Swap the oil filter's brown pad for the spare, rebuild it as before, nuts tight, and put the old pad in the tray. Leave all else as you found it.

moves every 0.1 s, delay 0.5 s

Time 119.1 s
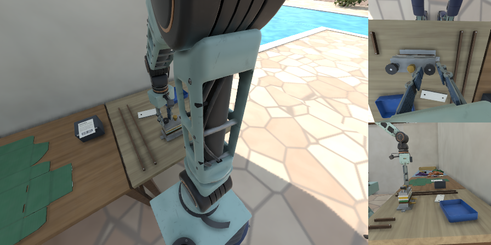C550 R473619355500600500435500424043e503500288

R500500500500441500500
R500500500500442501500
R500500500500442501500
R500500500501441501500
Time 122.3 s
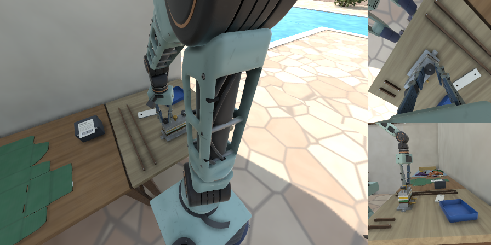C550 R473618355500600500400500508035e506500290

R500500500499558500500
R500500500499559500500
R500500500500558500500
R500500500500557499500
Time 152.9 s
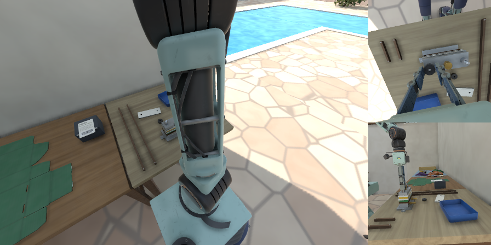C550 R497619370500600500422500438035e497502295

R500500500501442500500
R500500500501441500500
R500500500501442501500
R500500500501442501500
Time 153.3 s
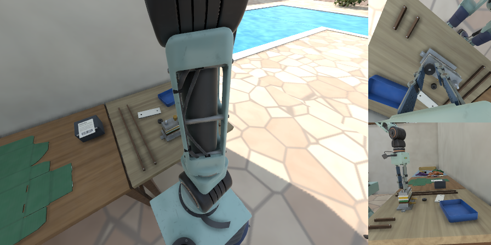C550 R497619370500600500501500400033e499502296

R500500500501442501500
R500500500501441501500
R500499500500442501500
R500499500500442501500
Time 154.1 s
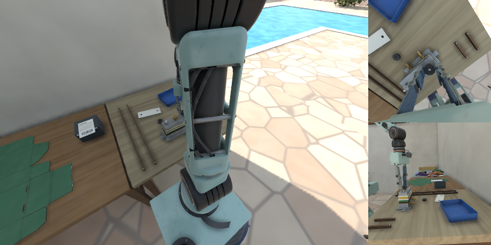C550 R497619370500600500598499522033e503501296

R500499500500441500500
R500499500501442500500
R500499500501442500500
R500499500501442500500
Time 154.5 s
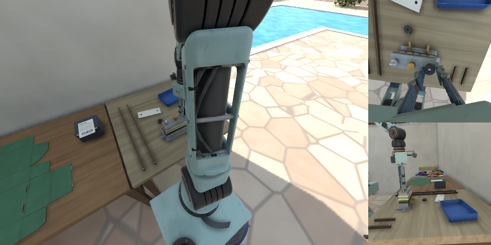C550 R497619370500600500546500589033e505501296

R500499500501442500500
R500499500501447501500
R500499500501467501500
hold
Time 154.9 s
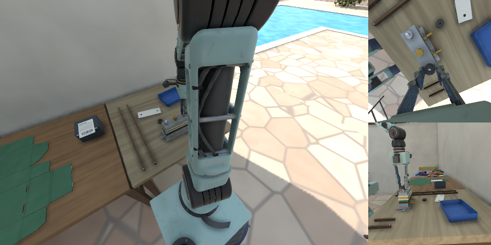C550 R497619370500600500459500591033e506501297

hold
R500500500500500501500
hold
hold
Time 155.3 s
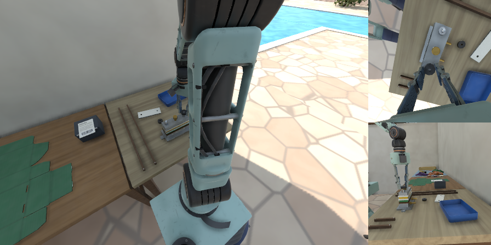C550 R497619370500600500406501534033e507501297

R500500500500503501510
R500500500500509501500
R500500500500528500500
R500500500500548500500
R500500500500557500500
R500500499500559500500
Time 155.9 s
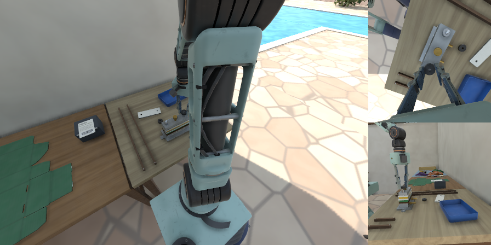C550 R497619370500600500405500530033e508501297

R500500500499559500500
R500500500499558500500
R500500500500558500500
R500500500500557500500
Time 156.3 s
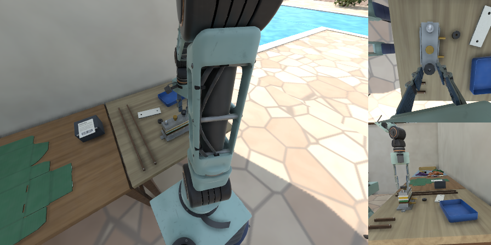C550 R497618370500600500424500565043e507501297

R500500500499559500500
R500500500499558500500
R500500500500558500500
R500500500500557500500
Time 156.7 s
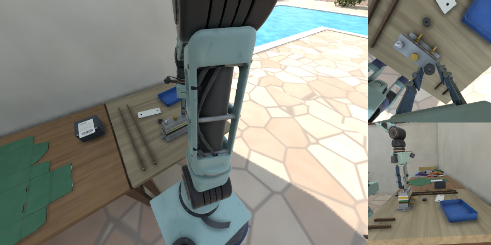C550 R497619370500600500514500599043e506501297

R500500500499559500500
R500500500499559500500
R500500500500558500500
R500500500500557500500e493500499
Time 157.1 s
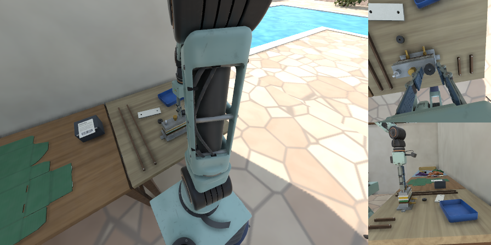C550 R497618370500600500580500560043e505501296

R500500500499558500500
R500500500499559500500
R500500500500558500500
R500500500500558500500
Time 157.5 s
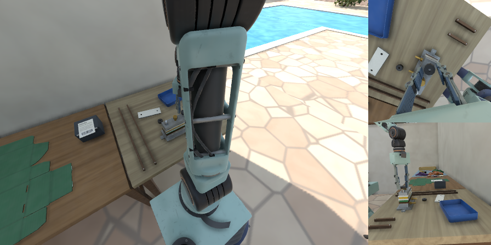C550 R497618370500600500594500466043e503501296

R500500500499558500500
R500500500499558500500
R500500500499558499500
R500500500500554499500
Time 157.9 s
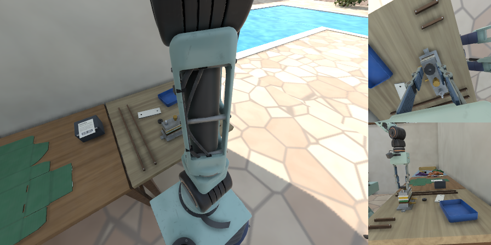C550 R497619370500600500543500410043e501502296

R500500500500534500500
R500500500
hold
hold
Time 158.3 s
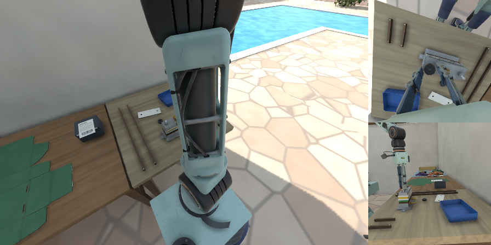C550 R497619370500600500447500415043e499502296

R500500500500497500482
R500500500500491500500
R500500500501472500500
R500500500501452500500
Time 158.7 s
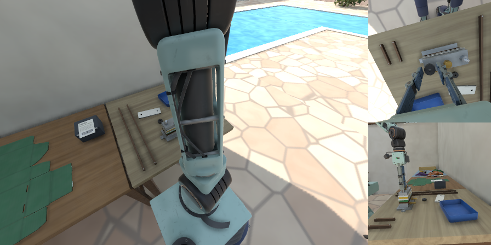C550 R497619370500600500418500443043e497502296

R500500500500443500500
R500499500500442500500
R500499500501441500500
R500499500501441500500
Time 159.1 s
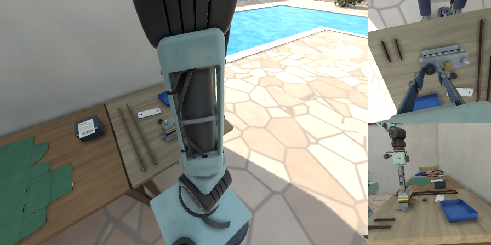C550 R497619370500600500425500434033e497502296

R500499500501441500500
R500499500501443500500
R500499500501442501500
R500499500501442501500
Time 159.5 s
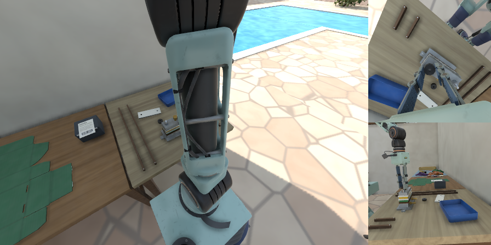C550 R497619370500600500500500400032e499502296

R500499500501441501500
R500499500501442501500
R500499500501442501500
R500499500501441501500
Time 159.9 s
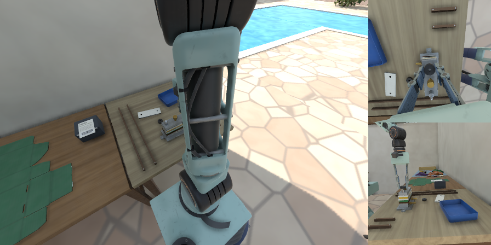C550 R497619370500600499571499429032e501502296

R500499500500443501500
R500499500500441501500
R500499500500441501500
R500499500500442500500
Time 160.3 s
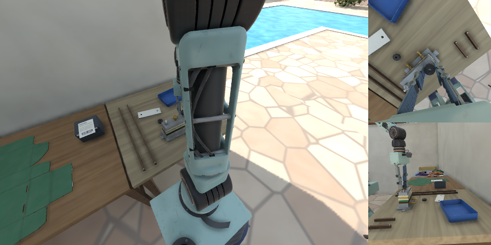C550 R497619370500600500600500509032e503501296

R500499500500443500500
R500499500500442500500
R500499500501442500500
R500499500501441501500
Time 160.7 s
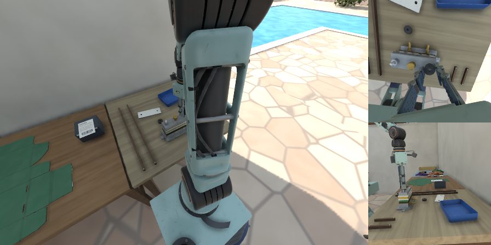C550 R497618370500600500555500584032e505501296

R500499500500442500500
R500499500501444500500
R500499500501467501500
R500499500500488500500
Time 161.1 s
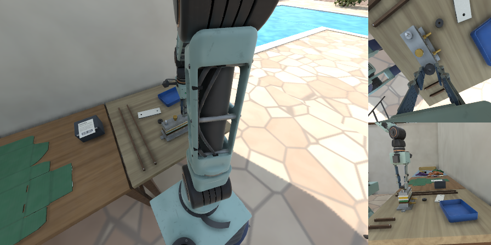C550 R497618370500600500471500596032e506501297

hold
hold
hold
hold
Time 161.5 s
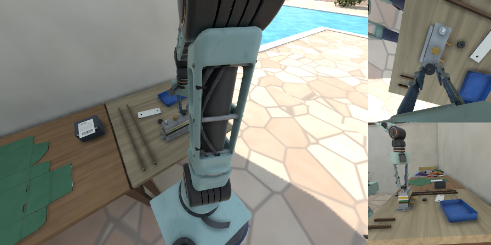C550 R497618370500600500406500533032e507501297

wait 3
R500499500500503500511
R500499500500510500500
R500499499500529500500
R500500499500548500500
R500500500500557500500
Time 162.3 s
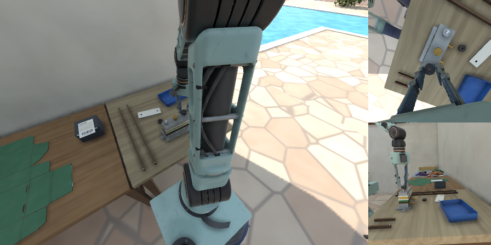C550 R497618370500600500404500529032e508501297

R500500500500558500500
R500500500499559500500
R500500500499558500500
R500500500500558500500
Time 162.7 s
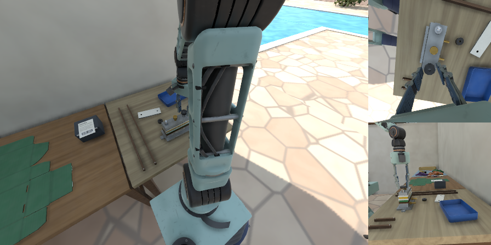C550 R497618370500600500418500557043e507501296

R500500500500557500500
R500500500499558500500
R500500500499559500500
R500500500500559500500
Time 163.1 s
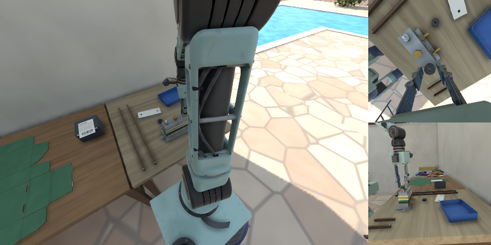C550 R497618370500600500481500598043e506501296

R500500500500559500500
R500500500499558500500
R500500500499558500500
R500500500500557500500
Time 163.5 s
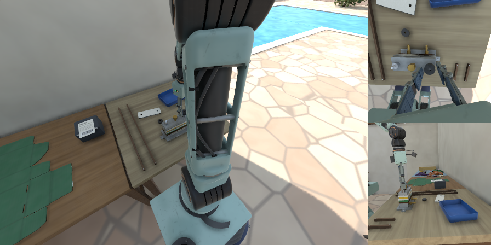C550 R497618370500600500572500569043e505501296

R500500500500558500500
R500500500499558500500e492501500
R500500500499558500500
R500500501500559500500
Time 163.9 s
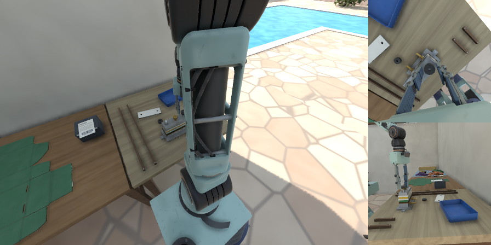C550 R497618370500600500599500487043e504501296

R501500500500559500500
R500500500499559500500
R500500500499558499500
R500500500500558499500
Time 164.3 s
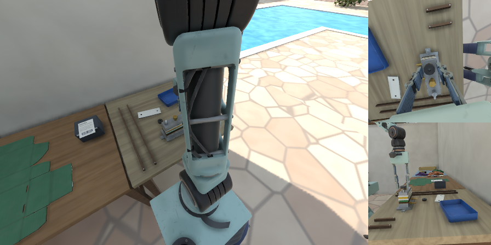C550 R497618370500600500562500422043e502501296

R500500500500553500500
R500500500500533500500
R500500500500512500500
R500500500
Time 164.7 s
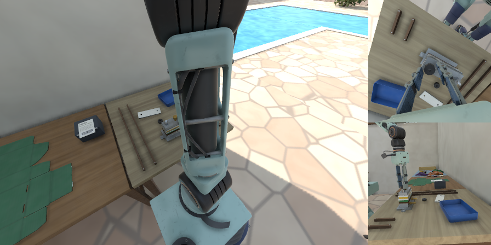C550 R497618370499600500478500402043e499502296

hold
hold
hold
R500501500
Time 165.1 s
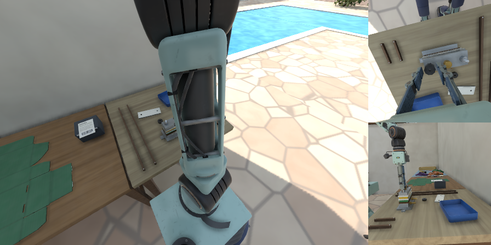C550 R497618370500600500418500443043e497502295

hold
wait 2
R500500500500497500482
R500500500500491500500
R500500500500472500500
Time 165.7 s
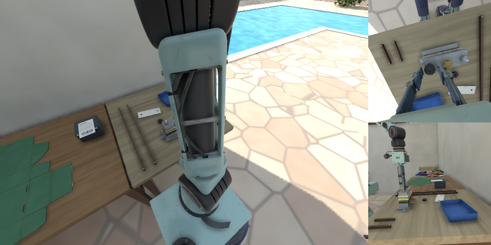C550 R497618370500600500418500443043e497502295

R500500500500452500500
R500500500500442500500
R500500500501442500500
R500500500501441500493
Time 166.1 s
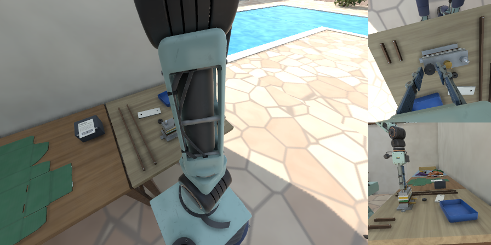C550 R497618370500600500420500440038e497502295

R500500500500442500504
R500500500501442500500
R500499500501442501500
R500499500500442501500
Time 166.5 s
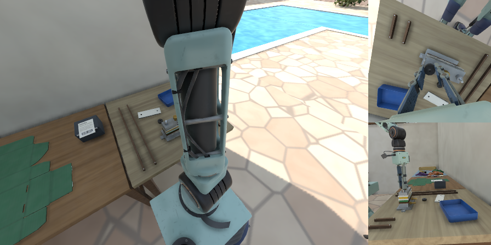C550 R497618370500600500479500402031e499502296

R500500500501441500500
R500500500501441500500
R500499500501442501500
R500499500500442501500
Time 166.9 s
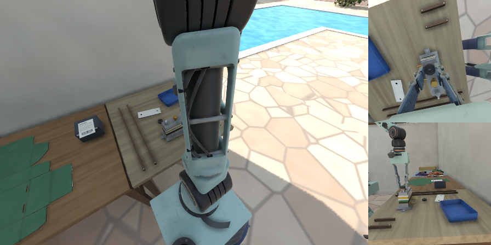C550 R497618370500600500562500422031e501502296

R500499500500441501500
R500499500501442501500
R500499500501442501500
R500499500500442501500
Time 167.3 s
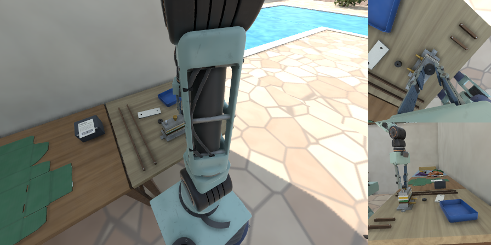C550 R497618370500600500599499488031e503501296

R500499500500442500500
R500499500500442500500
R500500500500442500500
R500501500500442500500
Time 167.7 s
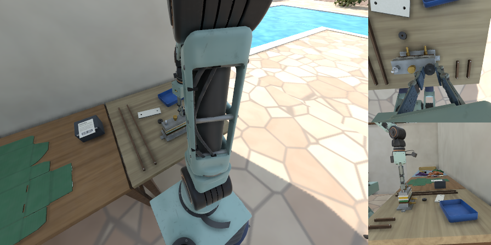C550 R497618370500600500564500577031e505501296

R500500500501441501500
R500499500501441501500
R500498500500445500500
R500498500500467500500
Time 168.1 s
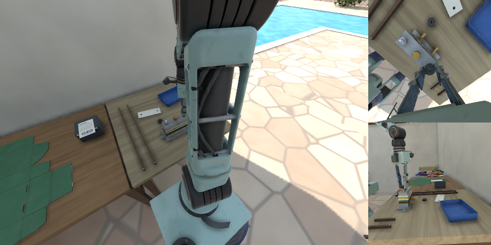C550 R497618370500600500481500598031e506501296

R500498500500488500500
hold
hold
hold
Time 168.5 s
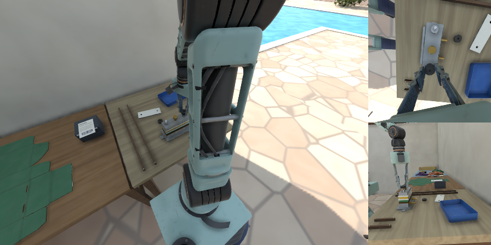C550 R497618370500600500412500548031e507501296

R501489500500502500500
R503478503500505500500
R512479511500507500500
R522487521500508500500
R530495530500509500500
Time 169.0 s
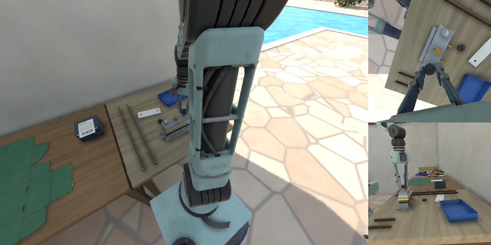C550 R497617370500600500404500530031e508501296

R533503533500509500500
R528519528500510500500
R519535520501511500500
R511549511501512499500
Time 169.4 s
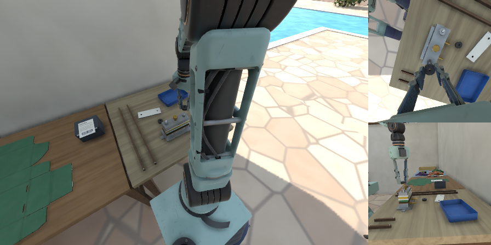C550 R499610373500600500406500535031e508501295

R504558504501512499500
R500560501501511500500e494516530
R499555499501510500500
R499542499501507500500
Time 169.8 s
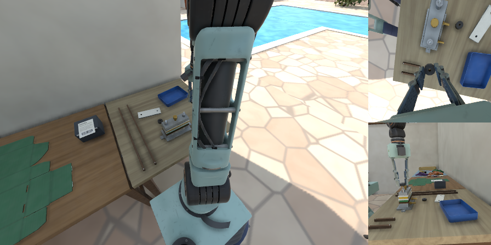C550 R511611384499600499411500547031e510504306

R500529499500504500500
R500514499
hold
hold
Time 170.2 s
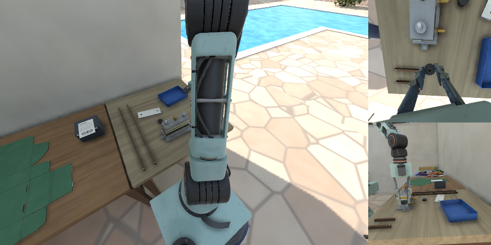C550 R515636389500600500422500563031e509511320

R500501500500500500540
R500501500500500500540
R500501500500500500540
R500500500500500500535
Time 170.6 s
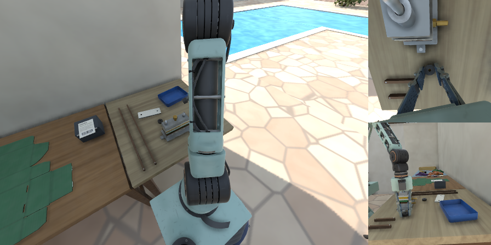C550 R515649388500600500427500568031e508516328

hold
hold
hold
hold
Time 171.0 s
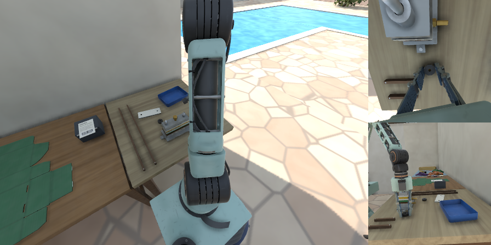C550 R515650388500600500427500568039e508516328

R499492500
R499479500500501500500
R500463500500502500500
R500449500500503500500
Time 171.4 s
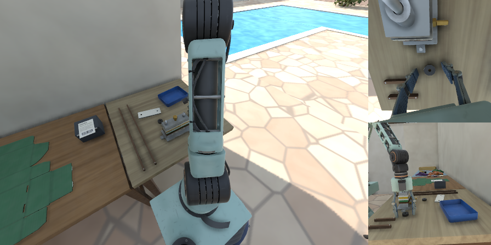C550 R515650388500600500427500568073e508517328

R499443499500505500500
R498444498500505500500
R489453491499505500500
R476468480499505500500
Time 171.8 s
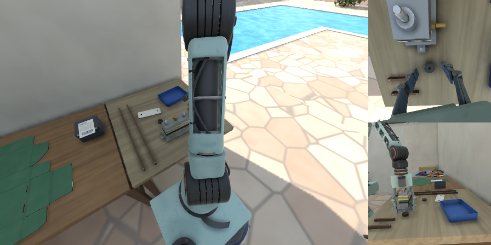C550 R515646388500600500427500569074e508515325

R463481470499506500500
R456492463499506500500
R455499462499505500500
R458502464499505500500
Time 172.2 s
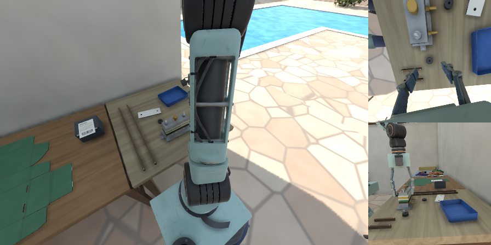C550 R514622388500600501432499573073e508507312

R467509472499505500500
R480520483499504500500
R491532493
R498543499500501501500
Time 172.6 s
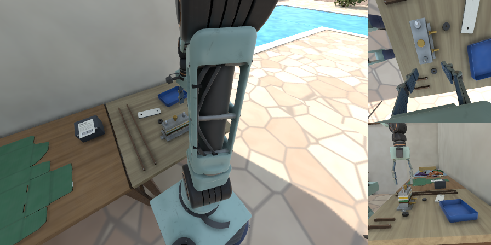C550 R498612374500600501439500580074e507502298

R500544500
R500535500
R500522500
hold
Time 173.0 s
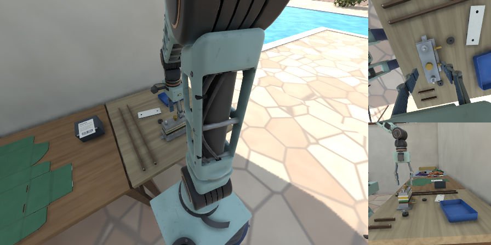C550 R486617364501600500445500583073e505500292

hold
R500500500
hold
hold
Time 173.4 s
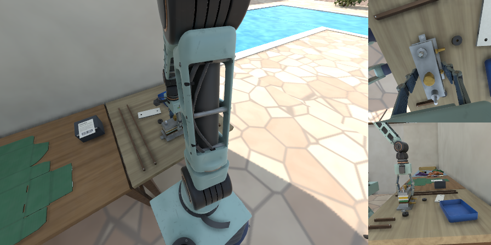C550 R485634363500600500445500584074e501503302

hold
hold
R500500500500500500478
hold
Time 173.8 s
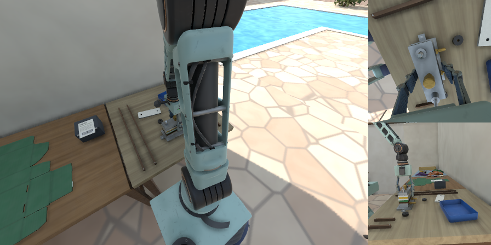C550 R485636363500600500445500584073e501504303

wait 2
R500500500
hold
R500496500
R500489500
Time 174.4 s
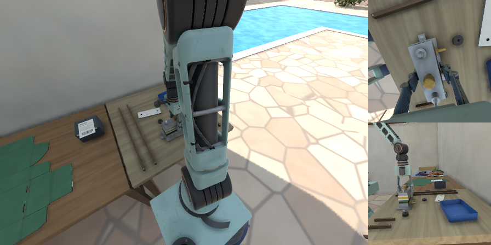C550 R485637363500600500445500584062e501504303

R500479500
R500471500
R500464500
R500462500
R499464500
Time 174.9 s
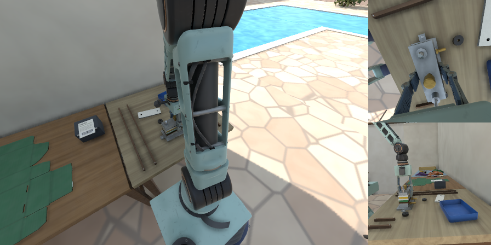C550 R485636363500600500445500584056e501504303

R498468499
R494473497
R488479492
R480487487
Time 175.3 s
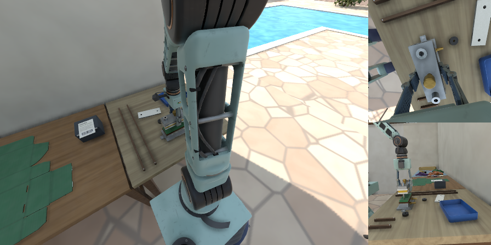C550 R485625363500600500445500584056e504501295

R472493482
R469497480
R468498480
R468498480
